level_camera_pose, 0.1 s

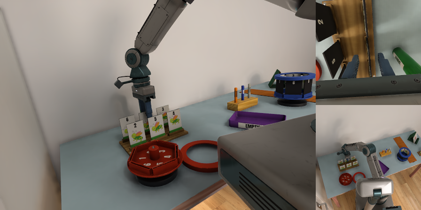R -73 223 661, 1 100 0, -49 0 87, 41. Camera 311, -3 27 96, 99 12 0
R482556415501600500451500587041

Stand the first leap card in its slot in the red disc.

R482557415501600501451500587041
